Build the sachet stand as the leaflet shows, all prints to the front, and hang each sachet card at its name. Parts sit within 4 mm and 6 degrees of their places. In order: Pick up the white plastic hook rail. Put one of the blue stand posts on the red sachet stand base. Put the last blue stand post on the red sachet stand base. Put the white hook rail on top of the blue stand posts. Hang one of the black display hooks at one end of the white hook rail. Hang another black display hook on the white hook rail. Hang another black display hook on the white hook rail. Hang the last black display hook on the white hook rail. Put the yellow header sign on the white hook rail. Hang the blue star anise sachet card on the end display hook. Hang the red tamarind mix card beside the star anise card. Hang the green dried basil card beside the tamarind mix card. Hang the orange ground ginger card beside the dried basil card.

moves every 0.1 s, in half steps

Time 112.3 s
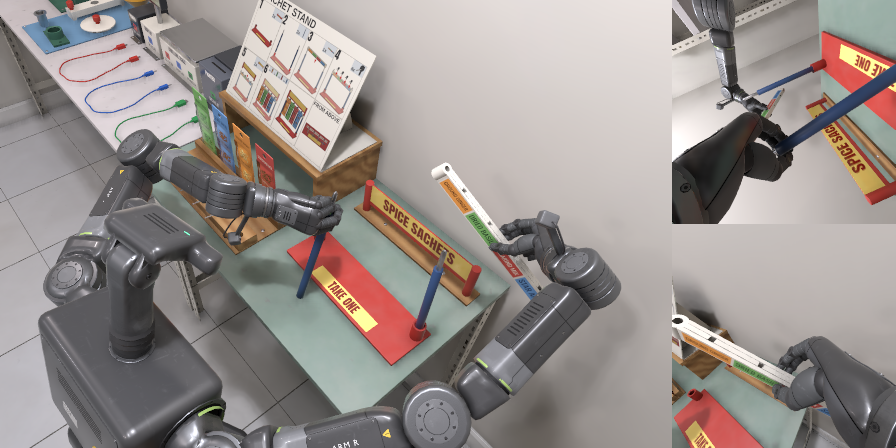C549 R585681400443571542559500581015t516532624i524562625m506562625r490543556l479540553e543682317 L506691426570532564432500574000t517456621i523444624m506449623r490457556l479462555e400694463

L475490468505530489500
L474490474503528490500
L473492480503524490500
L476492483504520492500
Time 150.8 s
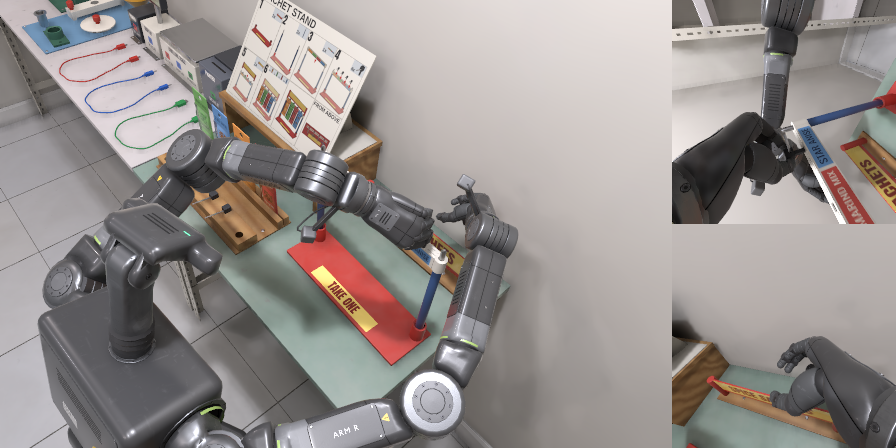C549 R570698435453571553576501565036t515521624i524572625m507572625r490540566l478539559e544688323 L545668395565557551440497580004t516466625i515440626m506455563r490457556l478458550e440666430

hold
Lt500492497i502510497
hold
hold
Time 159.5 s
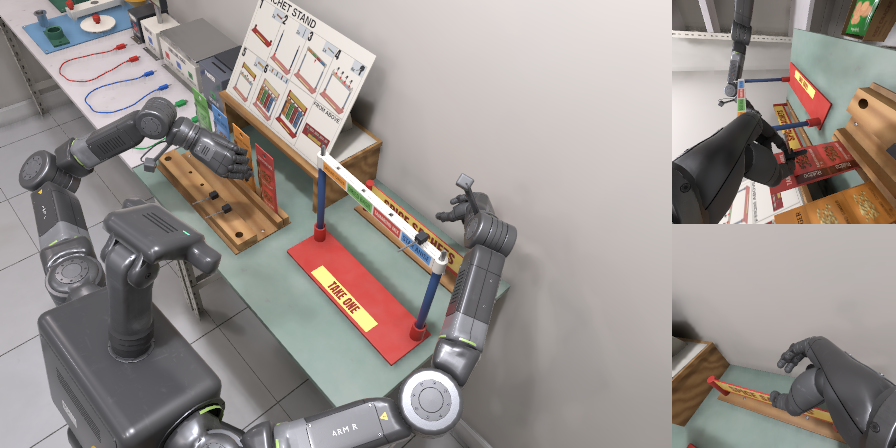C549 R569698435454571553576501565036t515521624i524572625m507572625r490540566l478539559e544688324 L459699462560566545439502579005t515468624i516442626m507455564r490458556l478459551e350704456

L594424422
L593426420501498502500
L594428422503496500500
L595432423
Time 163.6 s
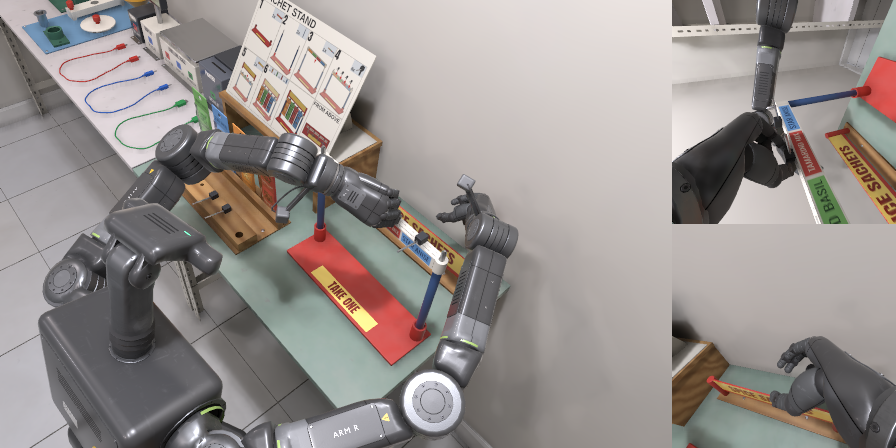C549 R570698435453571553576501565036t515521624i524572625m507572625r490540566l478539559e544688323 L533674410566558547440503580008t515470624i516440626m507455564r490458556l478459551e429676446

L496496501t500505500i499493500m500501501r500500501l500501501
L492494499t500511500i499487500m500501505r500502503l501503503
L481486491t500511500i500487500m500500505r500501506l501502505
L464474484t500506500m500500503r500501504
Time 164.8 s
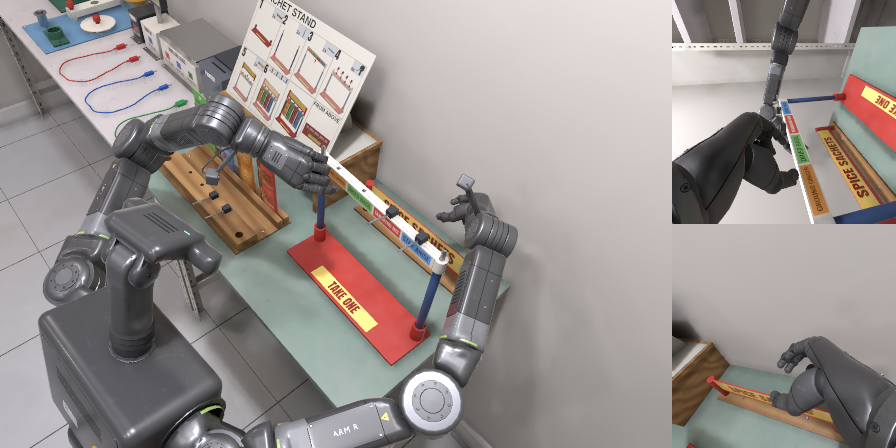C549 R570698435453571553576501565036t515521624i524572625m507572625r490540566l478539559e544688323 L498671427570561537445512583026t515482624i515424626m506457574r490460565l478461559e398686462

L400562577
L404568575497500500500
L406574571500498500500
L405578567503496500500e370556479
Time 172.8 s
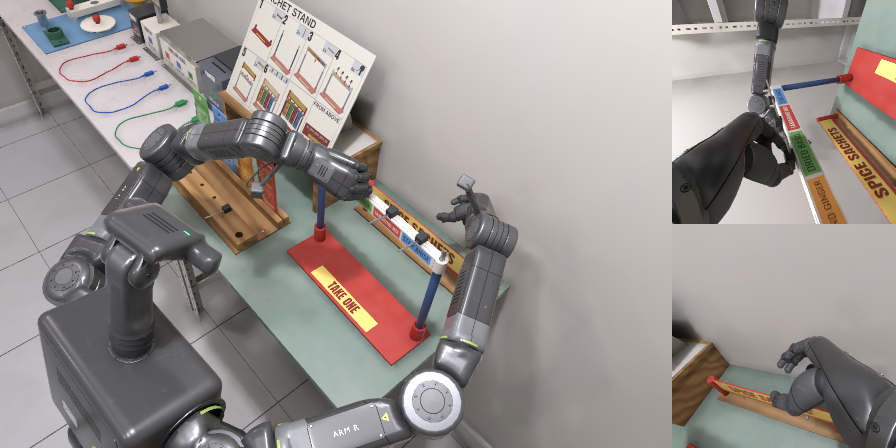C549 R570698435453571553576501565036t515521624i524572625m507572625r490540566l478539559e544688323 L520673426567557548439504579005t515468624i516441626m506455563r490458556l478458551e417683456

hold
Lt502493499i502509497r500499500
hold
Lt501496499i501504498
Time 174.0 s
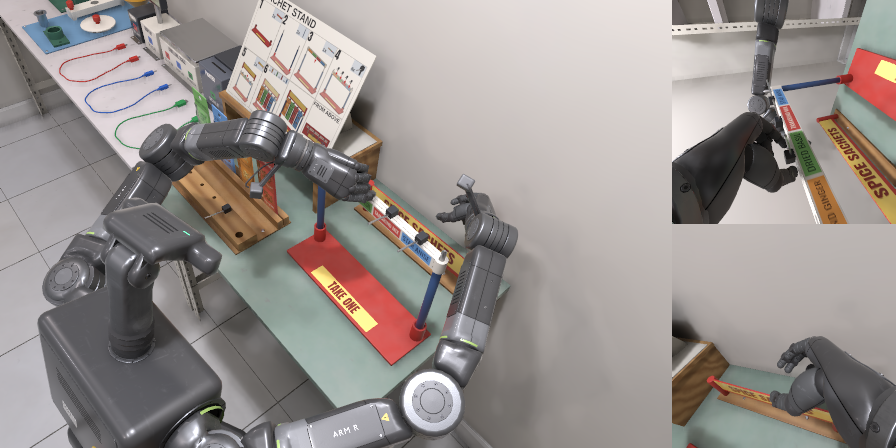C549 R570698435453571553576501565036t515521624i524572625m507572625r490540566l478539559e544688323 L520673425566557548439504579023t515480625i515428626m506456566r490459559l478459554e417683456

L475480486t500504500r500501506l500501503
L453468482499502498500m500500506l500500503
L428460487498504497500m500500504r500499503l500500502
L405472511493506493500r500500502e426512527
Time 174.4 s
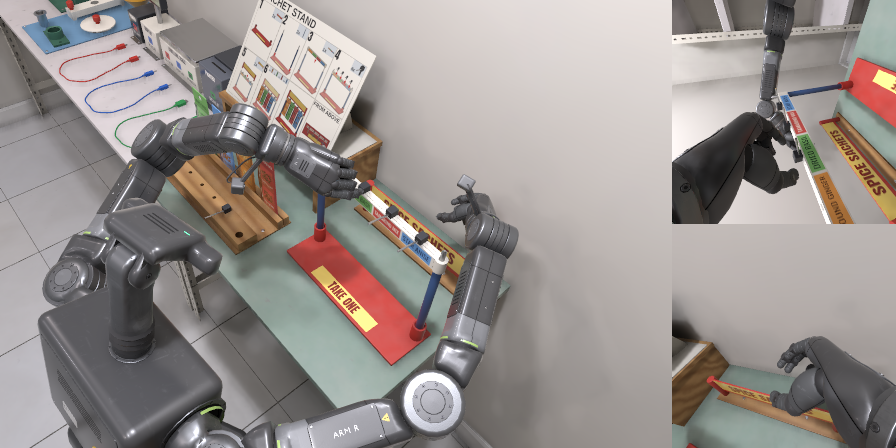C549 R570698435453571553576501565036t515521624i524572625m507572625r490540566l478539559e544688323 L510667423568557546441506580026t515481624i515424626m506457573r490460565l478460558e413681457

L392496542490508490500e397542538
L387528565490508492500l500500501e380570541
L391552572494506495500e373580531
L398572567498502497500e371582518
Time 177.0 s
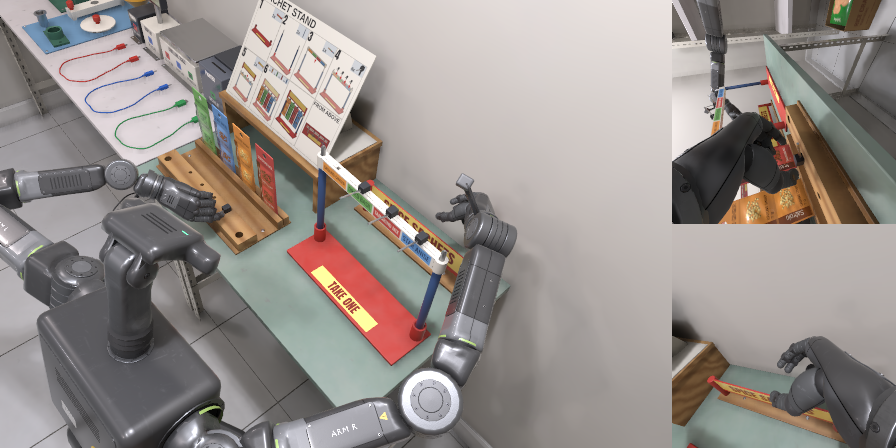C549 R569698435454571553576501565036t515521624i524572625m507572625r490540566l478539559e544688324 L434732461563557553435501576026t515481624i515424626m506457574r490460566l479461560e318696427

hold
hold
hold
L506504505501500502500t500495500i500506500
L514510512
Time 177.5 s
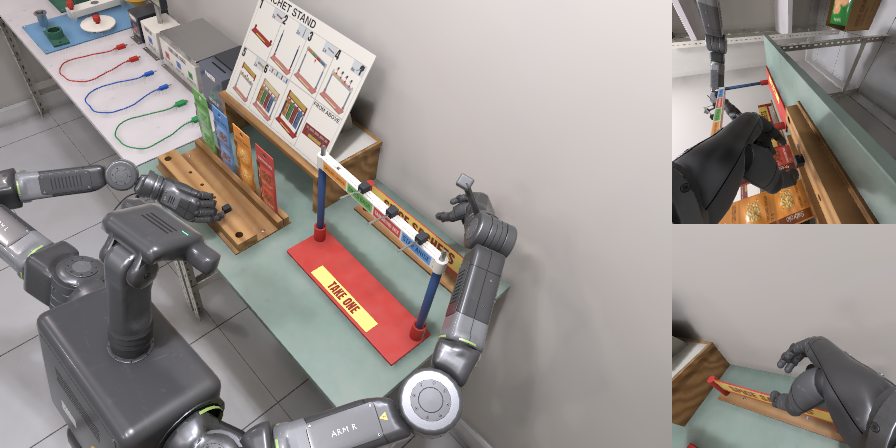C549 R569698435454571553576501565036t515521624i524572625m507572625r490540566l478539559e544688324 L435732461562557554435501576025t515481624i515425626m506457574r490460566l479461560e318696427

L520516518i500507500
L520516518t500496500i500507500
L519514516i500507500
L516512513501500502500t500496500i501507500
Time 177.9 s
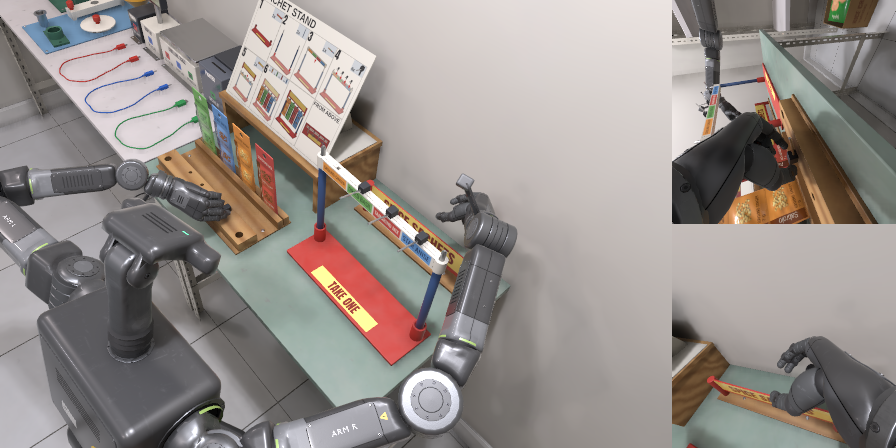C549 R570698435454571553576501565036t515521624i524572625m507572625r490540566l478539559e544688324 L438735465562557554435500576016t515476624i515433626m506457574r490460566l479461560e322698433

L511508509t500496500i501507500
Lt500496500i501507500
Lt500496500i501507500
L499496496500500500500t500496500i500502499
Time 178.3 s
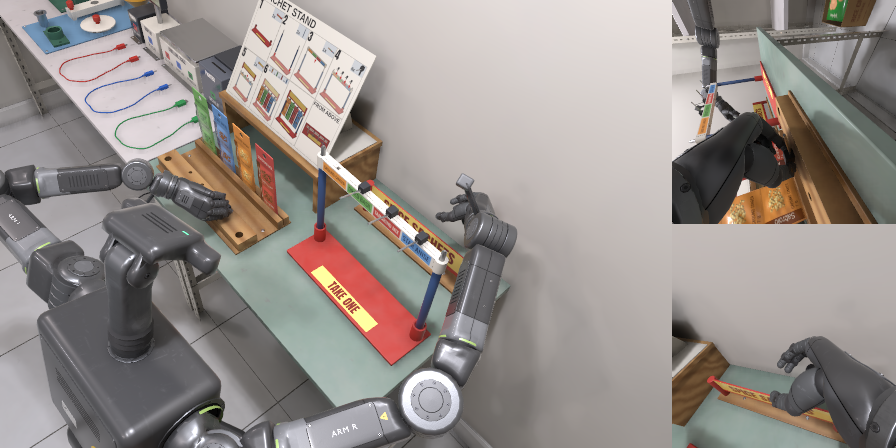C549 R569698435454571553576501565036t515521624i524572625m507572625r490540566l478539559e544688324 L440737466562557554435500576007t515471624i516441626m506457574r490460566l479461560e323699435

Lt500496500
L499498498t500498499i501506498
Lt501494498i502511497m500500498r500499499l500500499
Lt501492498i502513497m500500497r500500497l500500497
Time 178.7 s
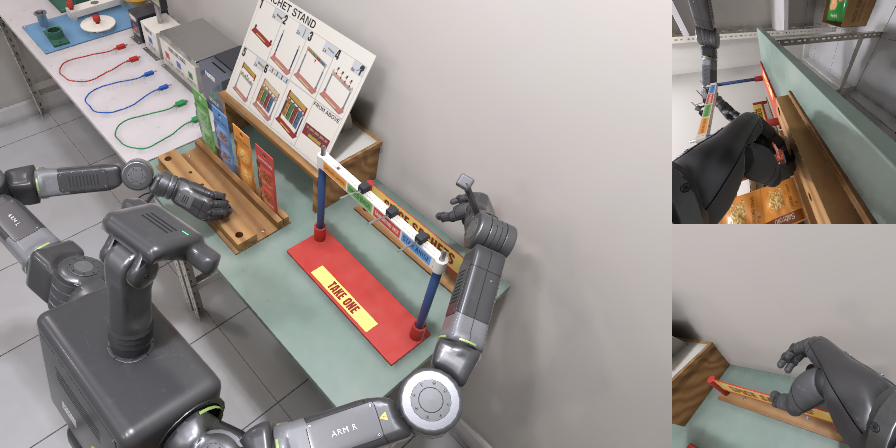C549 R569698435454571553576501565036t515521624i524572625m507572625r490540566l478539559e544688324 L440737466562558554435500576005t515470624i516442626m506456574r490460566l479461559e323699435

Lm500500497l501500497
L499494498m500500497r500500497
L499478498t501491497m500500497r500500497l501499497
L500456500m500500497
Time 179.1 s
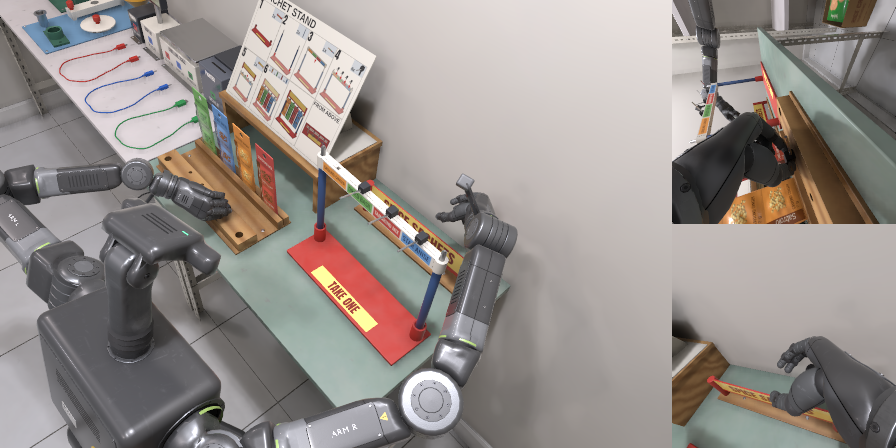C549 R569698435454571553576501565036t515521624i524572625m507572625r490540566l478539559e544688324 L440736466562558553435500576005t515470625i516443626m506456570r491460562l479461556e323699435

L509432496499502498500m500500497r500500497l500500498
L522418489498504497500t500491498m500500497r500500497l500500498
L547406479497508495500
L565398471495510493500i501510497m500500497r499499498l500499498
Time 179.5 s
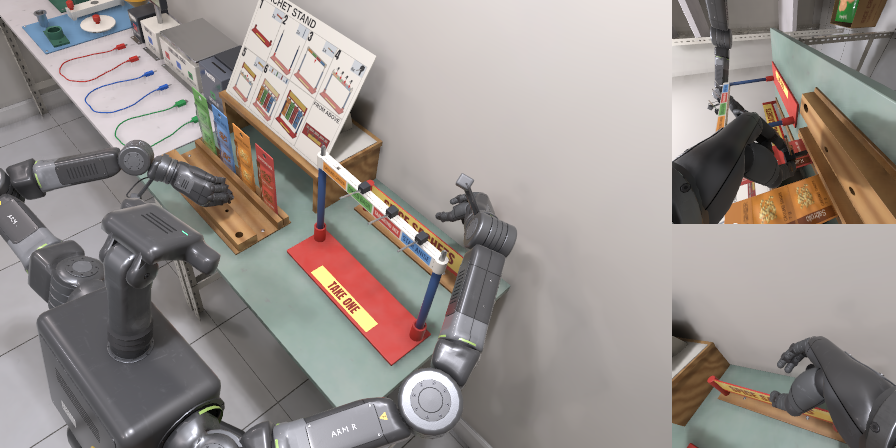C549 R569698435454571553576500565036t515521624i524572625m507572625r490540566l478539559e544688324 L443723465563557552436501577005t515470624i516444626m507456566r491460559l479460553e326701438

L578392465497508492500
L580390464498506494500
L580390461m500499498r500499499l500499499e622514580
L580390461500502497500
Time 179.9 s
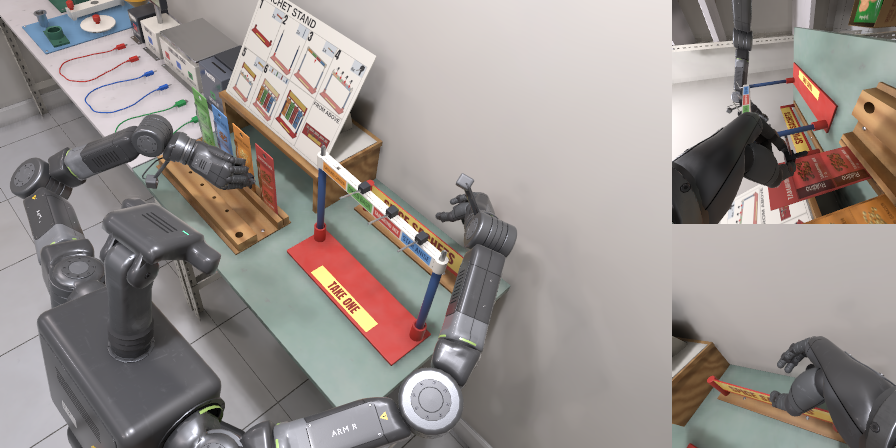C549 R569698435454571553576501565036t515521624i524572625m507572625r490540566l478539559e544688324 L460701458568556547441506580005t515470624i516444626m507456564r490459557l479459552e346708454

L580392458502500499500
L581396455r500499499
L585398455503498500500
L590400454503496500500e634430516
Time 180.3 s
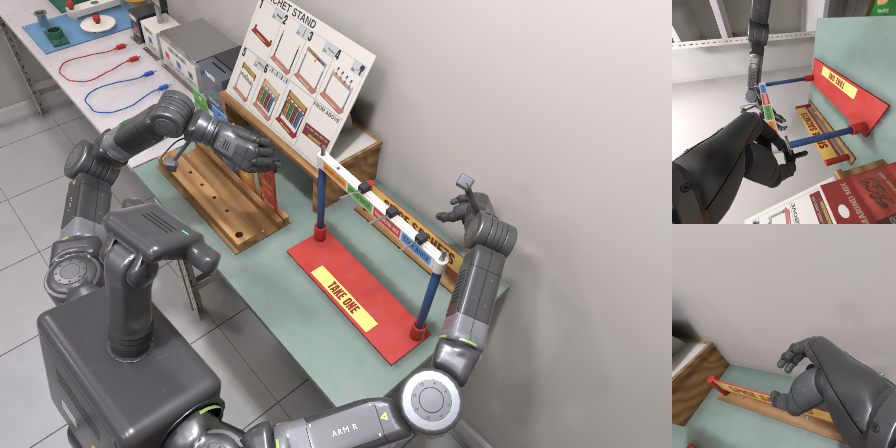C549 R570698435454571553576501565036t515521624i524572625m507572625r490540566l478539559e544688324 L473683452568556547441505580006t515470624i516444626m507455563r490458556l478459551e373701464

L597412454504496502500e628422501
L600424454502496503500
L603446459503496505500
L602466467503496505500
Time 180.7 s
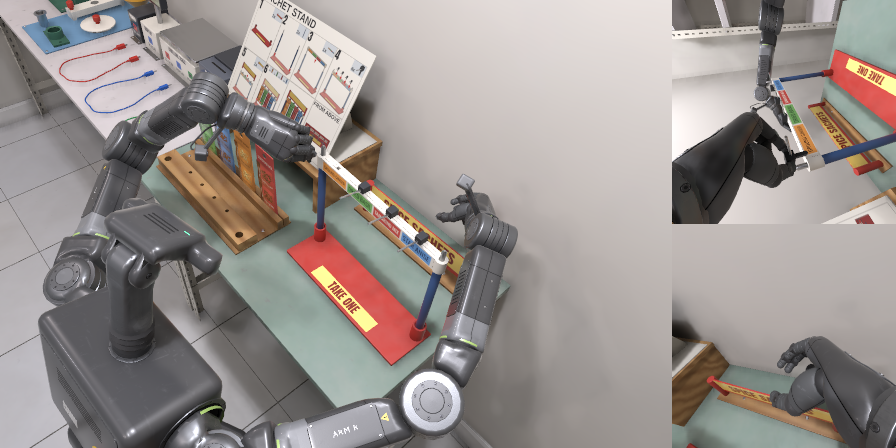C549 R570698435454571553576501565036t515521624i524572625m507572625r490540566l478539559e544688323 L495666442565557550438502578006t515470624i516444626m507455563r490458556l478459551e397686462

L582488484
L555502498501498502500
L525504507
L505502504
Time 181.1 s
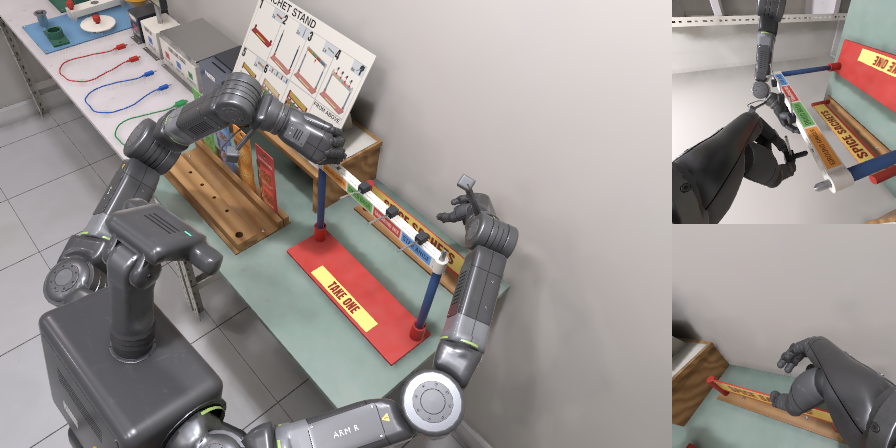C549 R570698435453571553576501565036t515521624i524572625m507572625r490540566l478539559e544688323 L508665441563558552437499577006t515470624i516444626m507455563r490458556l478459551e408682459

hold
hold
hold
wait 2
L496498501
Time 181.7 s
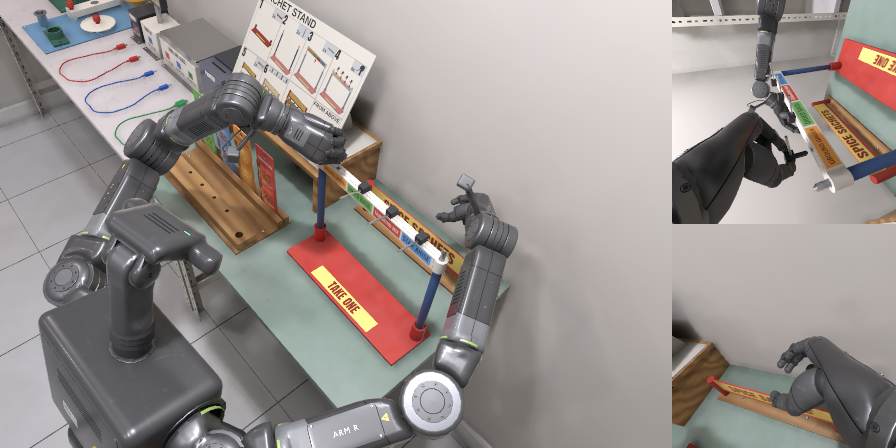C549 R570698435453571553576501565036t515521624i524572625m507572625r490540566l478539559e544688323 L508665441563558552437500578006t515470624i516444626m507455563r490458556l478459551e408683459

hold
hold
hold
L500504497499502498500
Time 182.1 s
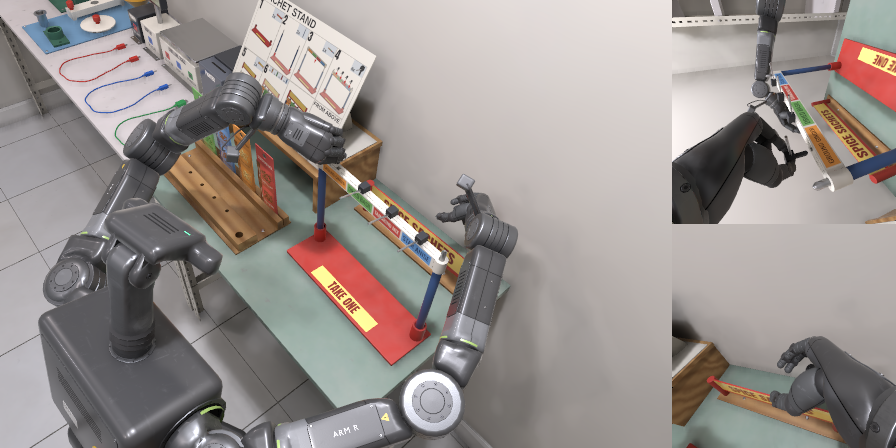C549 R570698435453571553576501565036t515521624i524572625m507572625r490540566l478539559e544688323 L508665441563558552437500578006t515470624i516444626m507455563r490458556l478459551e408683459

L501512494496504498500
L499516496
L498516497
L497508500500502500500
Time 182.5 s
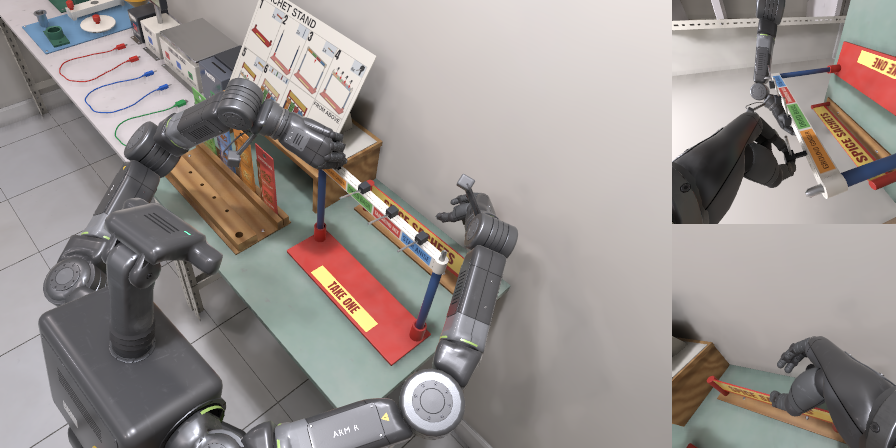C549 R570698435453571553576501565036t515521624i524572625m507572625r490540566l478539559e544688323 L508668441565558550438502579006t515470624i516444626m507455563r490458556l478459551e407685460

hold
L497498500
hold
hold
L499506498
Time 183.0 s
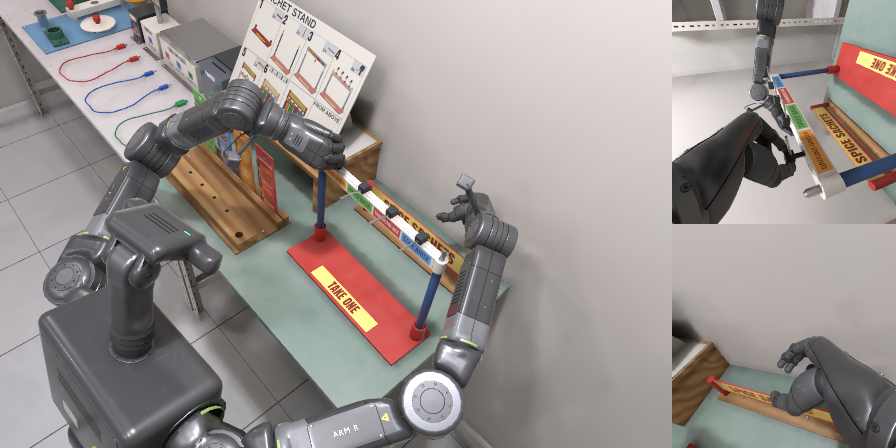C549 R570698435453571553576501565036t515521624i524572625m507572625r490540566l478539559e544688323 L508669441565558549439501579006t515470624i516444626m507455563r490458556l478459551e407686460

L499516498t502490498i501509497r500499500
L497522500
L497520500
L497512500
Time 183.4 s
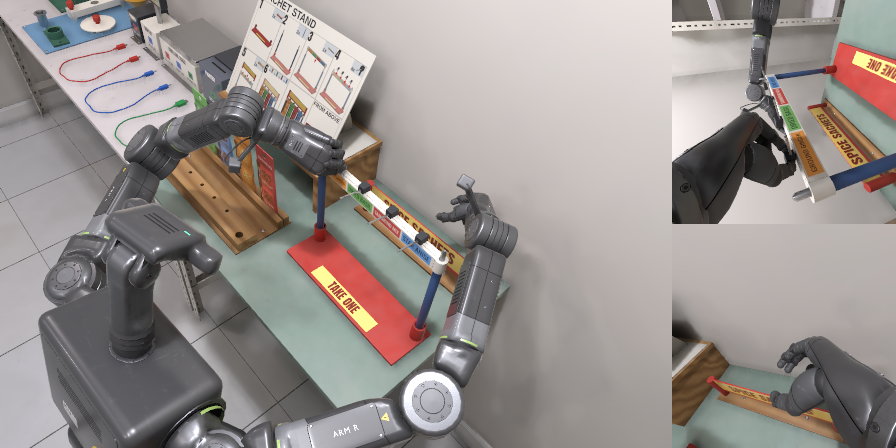C549 R570698435453571553576501565036t515521624i524572625m507572625r490540566l478539559e544688323 L508673441565558549439501579006t515470625i516444626m507455563r490457556l478459551e406688461

L498504497
hold
hold
hold
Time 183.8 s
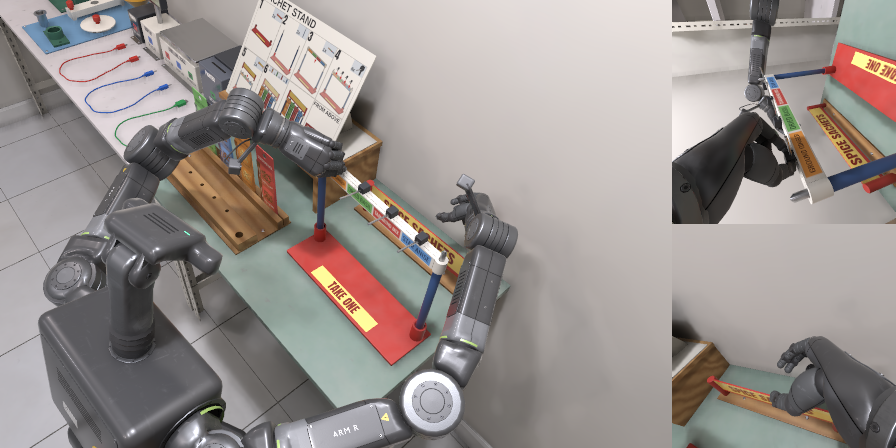C549 R570698435453571553576501565036t515521624i524572625m507572625r490540566l478539559e544688323 L508673441565558549439501579006t515470625i516444626m507455563r490457556l478459551e406689461

Rt500499500i500502500
Rt500492501i500510502m500505501r500499505l501500501
Rt500481501i498518502m499517502r499501525l502497513
Rt500472499i497527499m498526501r498526550l499509538
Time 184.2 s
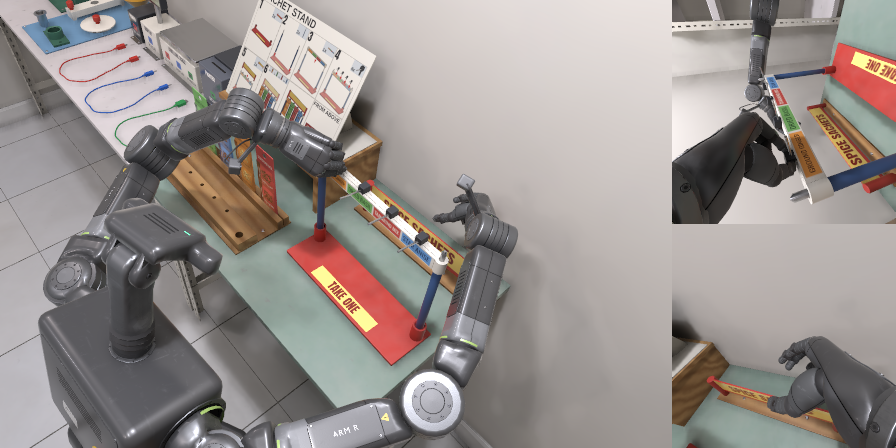C549 R570698435453571553576501565052t515513625i524582627m507579626r490538574l479538563e544688323 L508673441565558549439501579006t515470625i516444626m507455563r490457556l478459551e406689461

Rt500475498i497523497m498526500r498559549l493541547
Rm498518498r499559529l492565528
Rr500535507l494553505
Rr500517498l499527493
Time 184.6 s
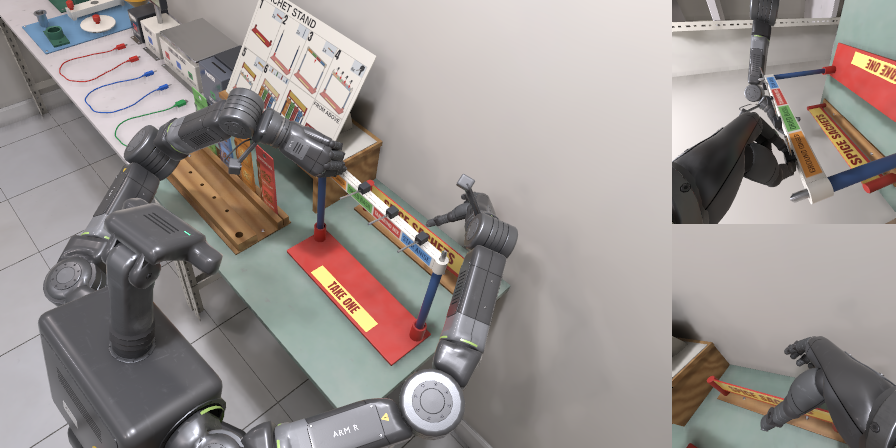C549 R570698435453571553576501565096t515489623i521605624m504606625r488599624l472598605e544688323 L508673441565558549439501579006t515470625i516444626m507455563r490457556l478459551e406689461

Rr500509498l500509496
Rl500504498
Rl500502499
hold
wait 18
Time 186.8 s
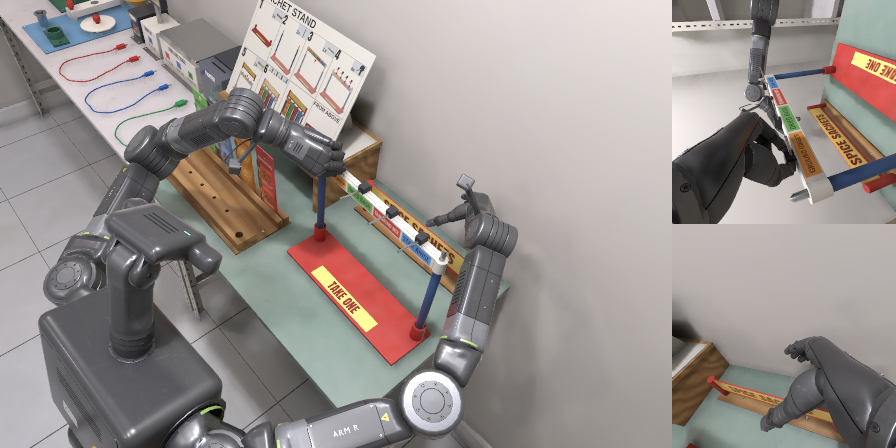C549 R570698435453571553576501565096t515488623i521605624m504606625r488606622l472604602e544688323 L508673441565558549439501579006t515470625i516444626m507455563r490457556l478459551e406689461

R508510487506492498500t500509501i500491501m500495500r500495500l501497502 Lt501494499i501505499
R513526481512484496500t500515501i500486501m500489500r500490500l501492504 Lt500499500i500501500
R502554496512484489500t500515501i500486501m500488500r500489500l501491504 L498498497t500501500i500499500
R480568524510486483500t500512500i500488500m500488500r500489500l500492504 Lt500502500
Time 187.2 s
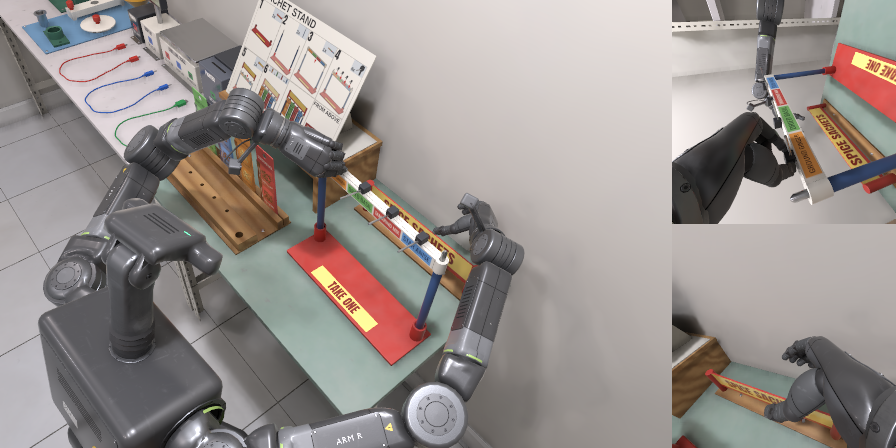C549 R571703433452569554571495571077t515502624i521592625m504596625r488597622l473597606e545694321 L508673440565558549439501579007t515471625i516443627m507455563r490457556l478459551e406689461

R472570530505492487500t500512500i500488500m500488500r500488500l500494503 Lt501502500i500498500
R483556517503496493500t500513500i500489500m500488500r500488500l500491502 Lt501503500i500497500
R494532502t500512500i500488500m500488500r499488500l500489502 Lt500506499i499490499m500500502r500502502l500501502
Rt500509500i500495500m500488500r499488500l500489500 L497496500t500504500i499492499m500501507r500501504l500502505
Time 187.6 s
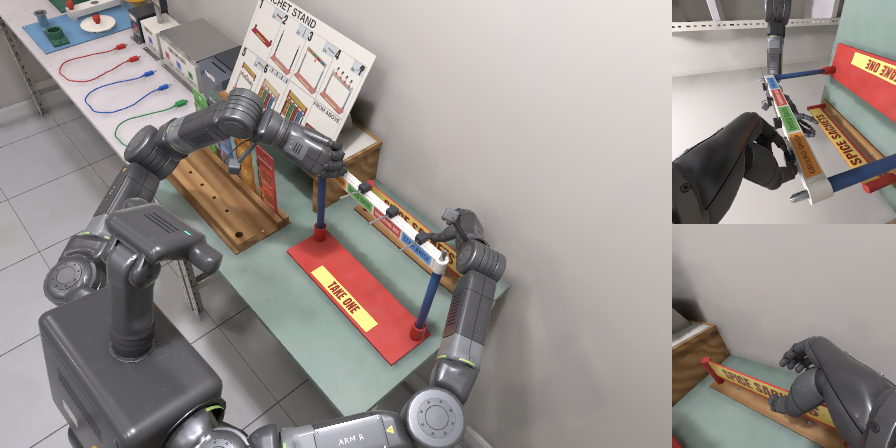C549 R568715437454571553567489573048t515516625i521577626m504582625r488582622l473584611e546700321 L508674440565558549439501579013t515475625i516439626m507455563r490458557l478459551e406689461

Rt500502500i500495500m500495500r500495500 L496496501t500500499m500500506r500501503l500501504
Rt500502500m500495500r500495500 L493494500t500497500m500503505r500501506
Ri500497500m500499500r500497500l499497499 L484488492t500496500m500502504l500500502
Rt501506499i500495499m500498500 L473476482m499500505r500501505e487484499
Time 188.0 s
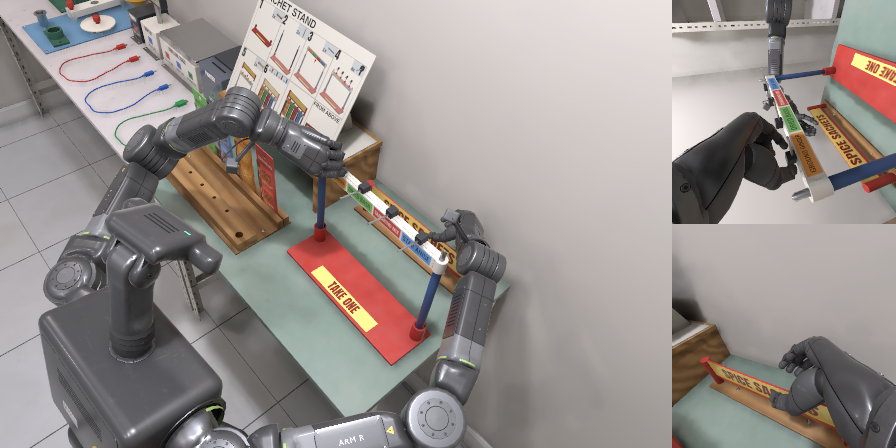C549 R568715437454571553567489573038t515520625i520573626m504574625r487574622l472578609e546700321 L507673440565558549439501579014t515474624i515433626m507458570r490460563l478460556e406688461

Rt500501500i500499500l500497500 L453462475e474472498
Ri501501500m500498500 L434452476i500501500m500499502l501500502e467470499
Rm500499500 L413448491
L395450510m500500501
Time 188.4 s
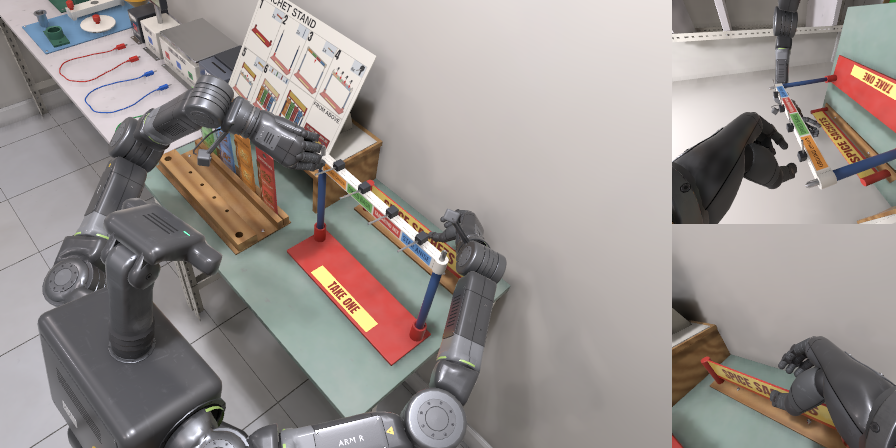C549 R568715437454571554567489573036t515522624i521572625m504573625r487573622l472575609e546700321 L493664437565558549439501579013t515473624i515433626m506457574r490460566l479460558e399684461

L387450523l500500501
L386450526
L394454523l500501501
L409460520
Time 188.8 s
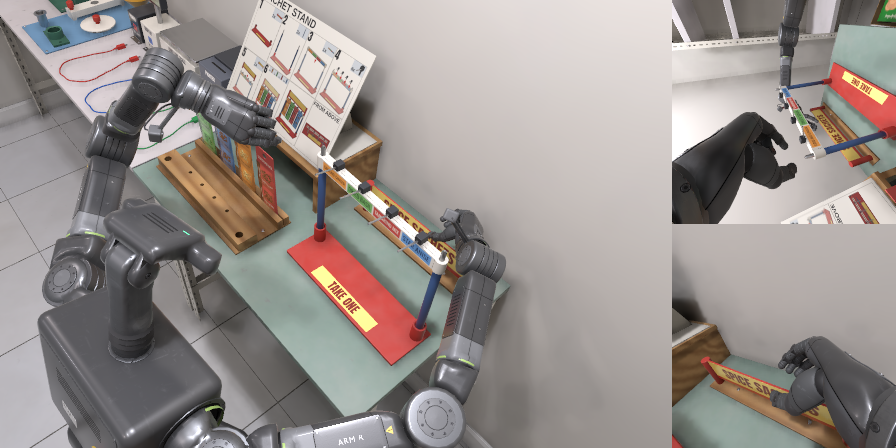C549 R568715437454571553567489573036t515522624i521572625m504573625r487573622l472575609e546700321 L472655442565558549439502579013t515473625i515434626m506457574r490460566l479461559e385683462

L432470514
L453478509
L473488504e485492496
hold
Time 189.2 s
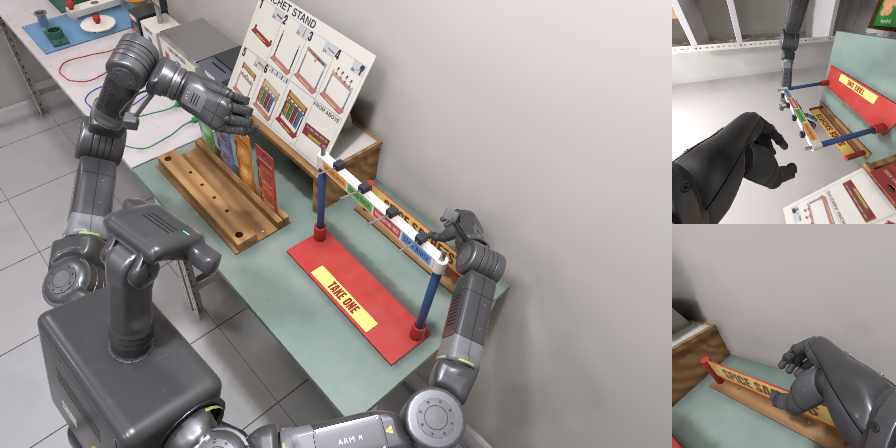C549 R568715437454571553567489573036t515522624i521572625m504573625r487573622l472575609e546700321 L464651444565558549439502579013t515473625i515434626m506457574r490460566l479461560e379682461

hold
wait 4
L500498497
R500498497
hold
